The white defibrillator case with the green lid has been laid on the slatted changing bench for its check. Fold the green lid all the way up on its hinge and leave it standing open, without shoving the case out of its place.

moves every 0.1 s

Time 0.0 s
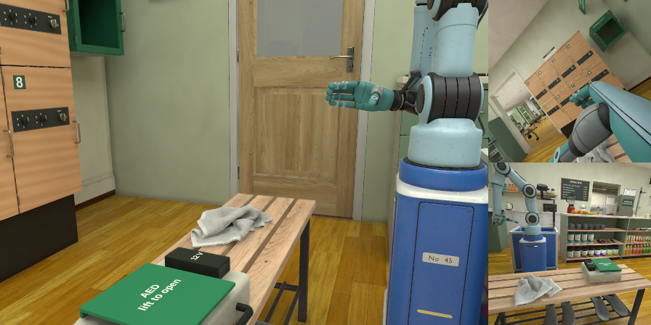C512 R578511544432512427428470562114t518487647i525624648m505625649r485625645l467623622e634412544

hold
R493505490499496497500t500503501i500496501m500496500r500496500l500497501
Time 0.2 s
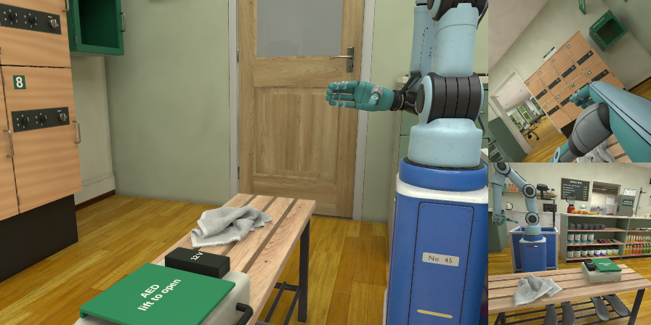C512 R578511544432512427428470562114t518487647i525624648m505625649r485625645l467623622e634412544

R483512474498489493500t500507501i500493501m500493500r500493500l500495503
R474518460498484489500t500510501i500491500m500490500r500490500l500493504
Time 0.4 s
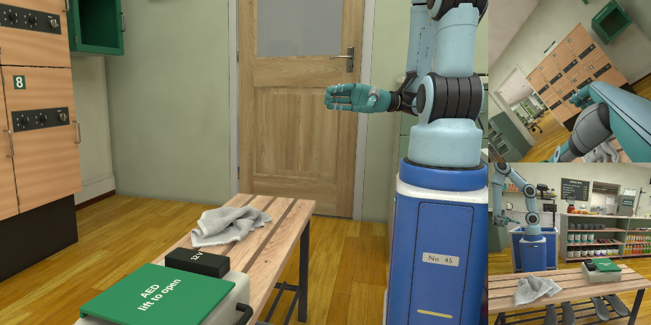C512 R575514538439514422422475557108t518493648i525618650m505619649r485620645l467619624e632412544

R471520453499482486500t500511500i500490500m500489500r500490500l500494503
R470521452501483484500t500510500i500490500m500489500r500490500l501494503
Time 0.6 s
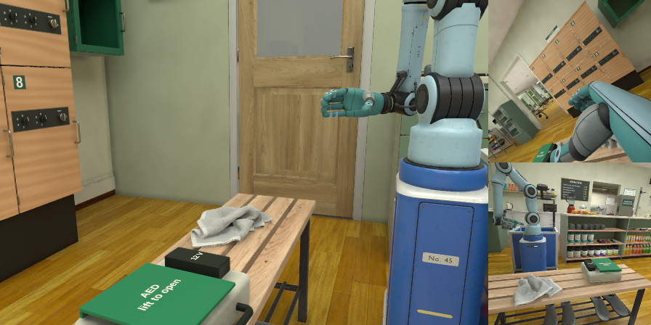C512 R571517532447517417416480550098t518498648i525613649m505614649r485614645l467615627e626411543

R470521451503485483500t500510500i500490500m500489500r500490500l500495502
R471520451505487482500t500510500i500490500m500490500r500489500l500494502
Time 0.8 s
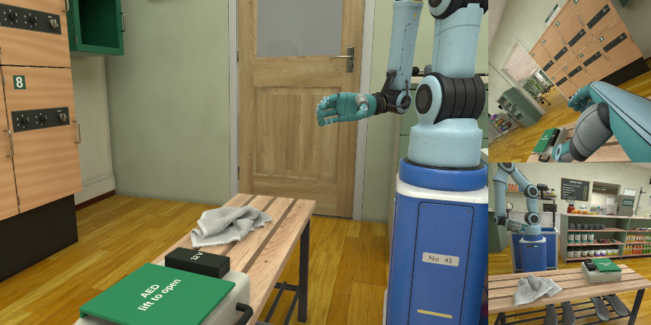C512 R565522520460524411408491539081t518506648i525605649m505605649r485606645l467610628e620409539

R471520451508488481500t500511500i500490500m500490500r500489500l500492502e476485449
R472519452509490482500t500510500i500489500m500489500r500489500l500490501e483486441
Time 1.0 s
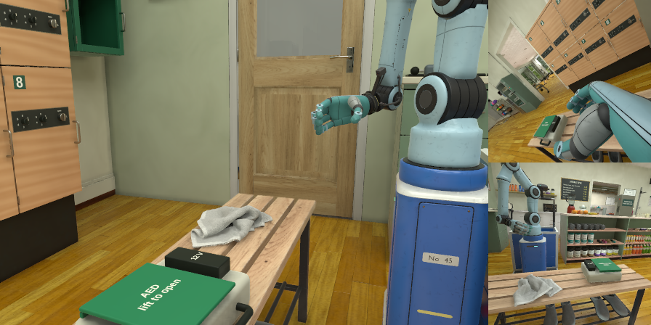C512 R561525514468530410406498533072t518511648i525600649m505600649r485601645l467606630e615407532

R473517455511492483500t500510500i500490500m500489500r500490500l500490500e494489435
R475516457511494485500t500508500i500496500m500495500r500495500l500490500e505493433
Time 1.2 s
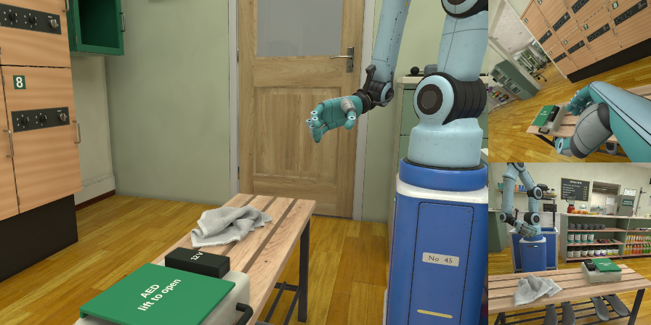C512 R556529504480540411404509526055t518518648i525592649m505592649r485593645l467597630e613405521

R477514460512496486500t500502500i500497500m500497500r500496500l500496500e514495437
R478514462513497488500t500502500l500497500e518496447
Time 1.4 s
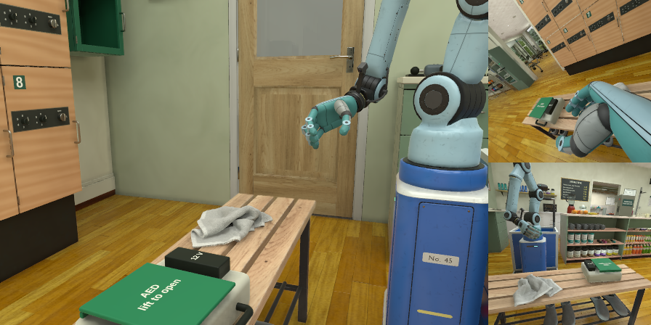C512 R552532496486548413404515524053t518520648i525591649m505591649r485591645l467594630e614404510

R479513464513498489500t500503499i500496499m500498499e523498454
R480513465513499490500t500500499i500499500m500499500e525500463
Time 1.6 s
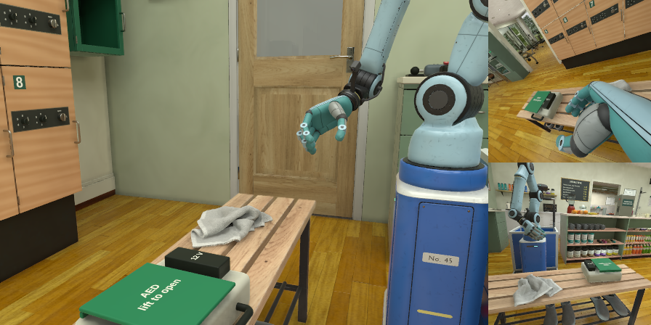C512 R548535490492555417405520523049t518522648i525589649m505590649r485590645l467593630e617403502

R481512467513499492500t500501500
R481512467514499493500t500499500
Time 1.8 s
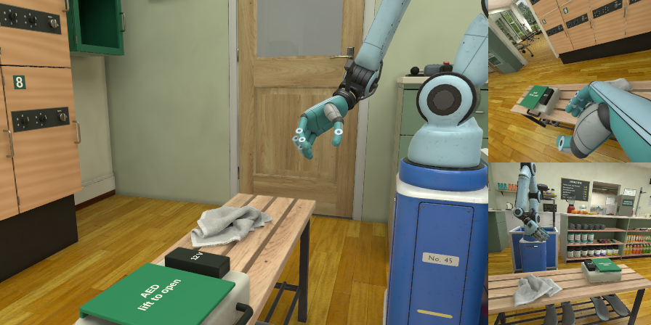C512 R546537486495560420406523524050t518522648i525589649m505590649r485590645l467593630e621404497

R481511467514500493500
R481511466514500494500
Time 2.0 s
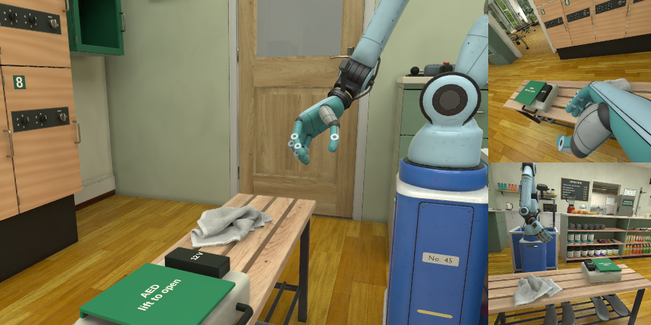C512 R542541478499568427407526525050t518522648i525590649m505590649r485590645l467593630e623403495

R482511466514501495500
R482512465515501496500
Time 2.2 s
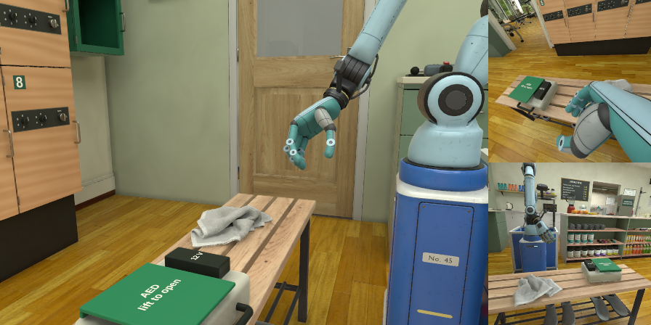C512 R539543473502574433408527528050t518521648i525590649m505590649r485590645l467593630e625403494

R482512465516501497500
R481512464516501497500
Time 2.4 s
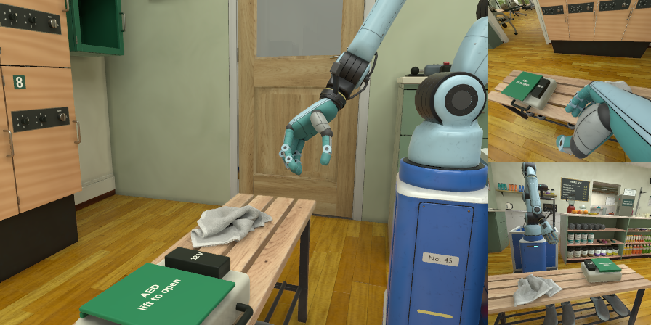C512 R535546467503581441408526531050t518521648i525590649m505590649r485590645l467593630e625404494

R480513463516501498500
R480514461517501499500
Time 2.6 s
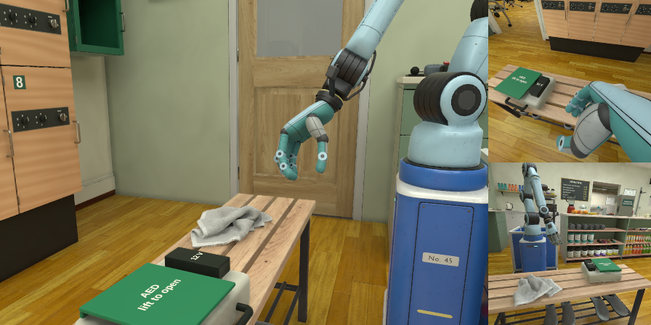C512 R533548462504585447409525533050t518521648i525590649m505590649r485590645l467593630e623406494

R479515458518500500500
R478516455519500502500
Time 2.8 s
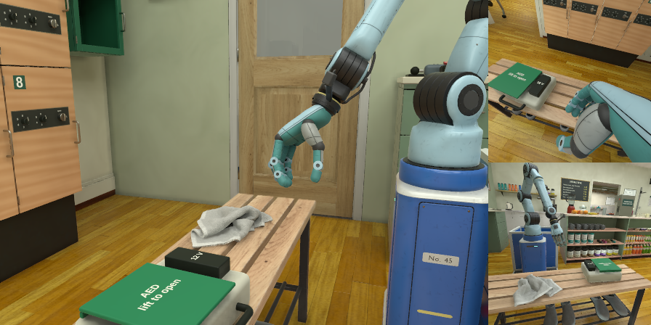C512 R528552453505592460409520536050t518521648i525590649m505590649r485590645l467593630e620409492

R477518452520500504500e476530480
R476519449521501506500e471533471
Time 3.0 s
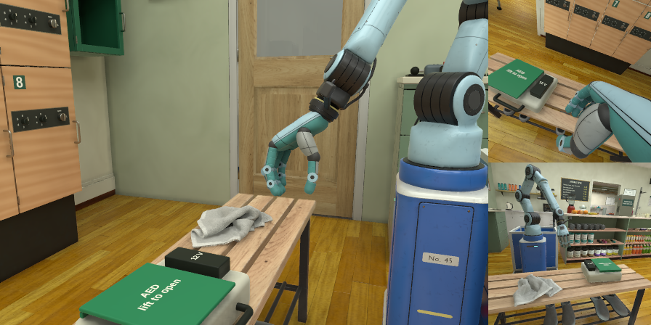C512 R523555445502596472409514539050t518521648i525590649m505590649r485590645l467593630e615413489

R476520447521500508500
R475521446520499510500
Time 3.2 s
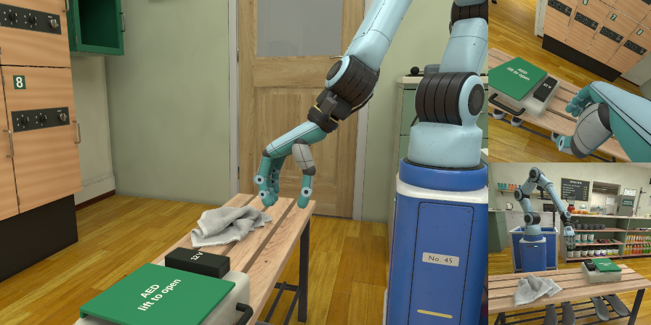C512 R519559436498599486408504540050t518521648i525590649m505590649r485590645l467593630e609419482

R475522446519498513500
R475523447518496515500
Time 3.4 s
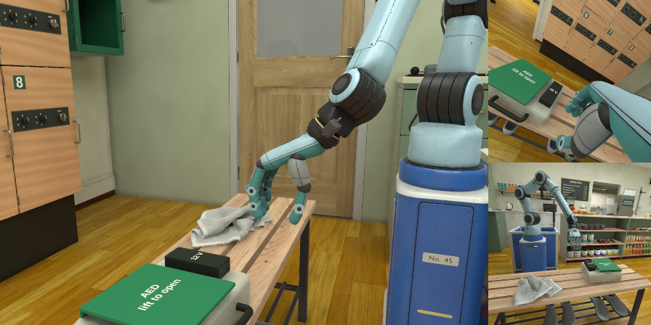C512 R515562429493600495408495539050t518521648i525590649m505590649r485590645l467593630e602425472

R476524448516495516500
R476524448513493517500e479545450
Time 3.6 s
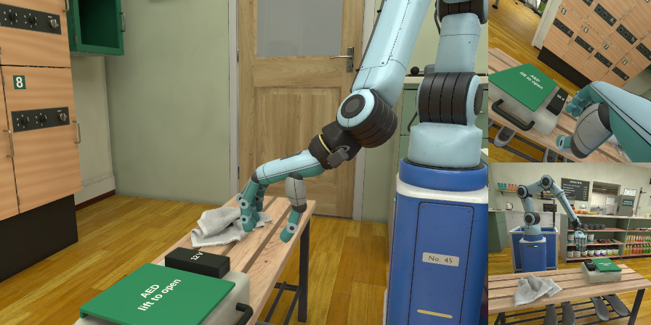C512 R509567418481598508408479534050t518521648i525590649m505590649r485590645l467593630e596432462

R476524449510490518500e484548455
R476524450507487518500e487548463
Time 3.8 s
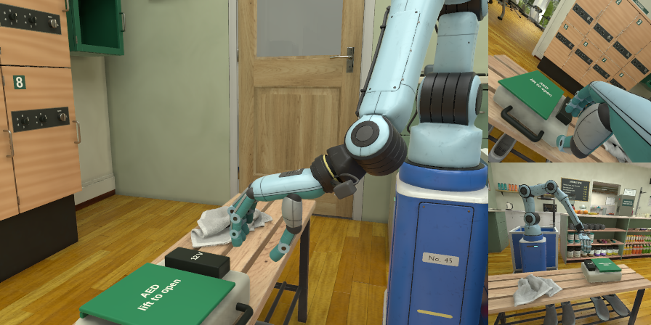C512 R504572409470594513409467526050t518521648i525590649m505590649r485590645l467593630e593440453

R476525451504485517500
R475524453500482514500
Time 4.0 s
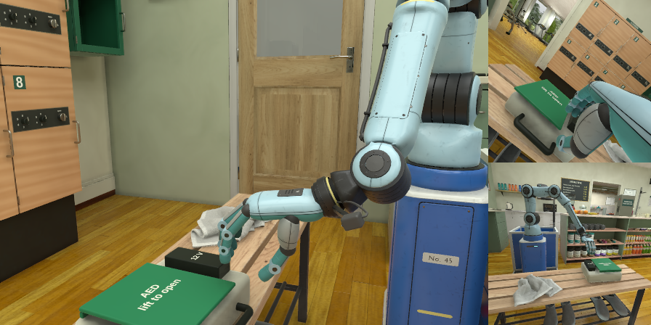C512 R500576399459590512411458517050t518521648i525590649m505590649r485590645l467593630e591449447

R478521460497482510500e485528481
R486513476497488506500e488514489
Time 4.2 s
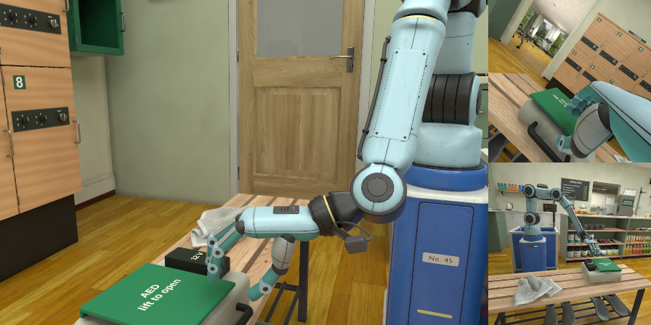C512 R496578393454588508412453509050t518521648i525590649m505590649r485590645l467593630e588455443

hold
R498501499
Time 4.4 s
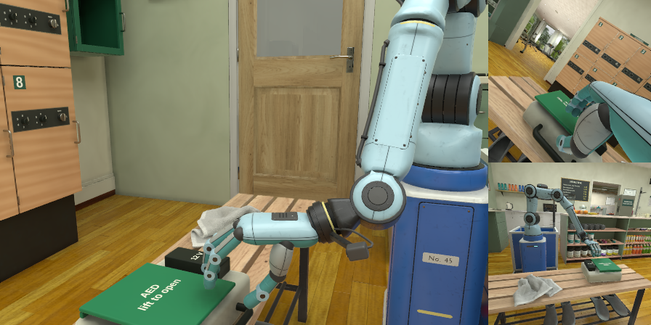C512 R495580390452587504413451506050t518521648i525590649m505590649r485590645l467593630e587456441

hold
hold
hold
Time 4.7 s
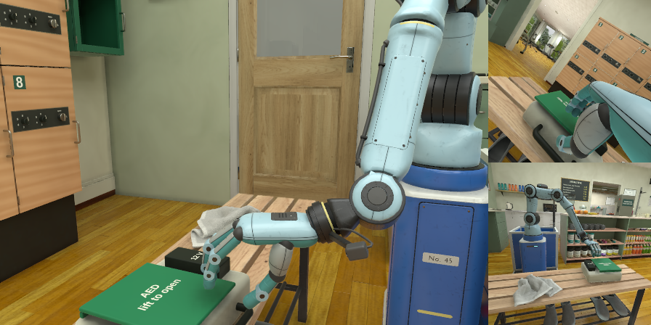C512 R495580391452587504413451506050t518521648i525590649m505590649r485590645l467593630e586456441

hold
R499500501
hold
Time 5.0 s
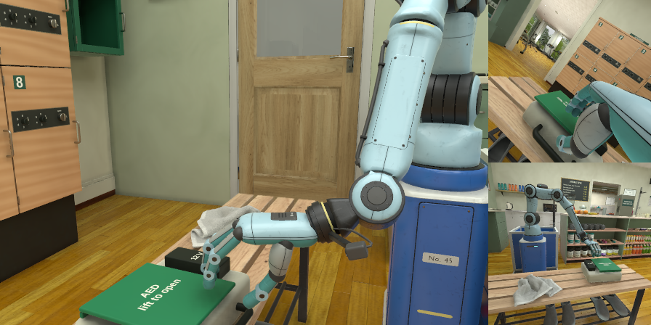C512 R495580391452587504413451506050t518521648i525590649m505590649r485590645l467593630e586456442

hold
hold
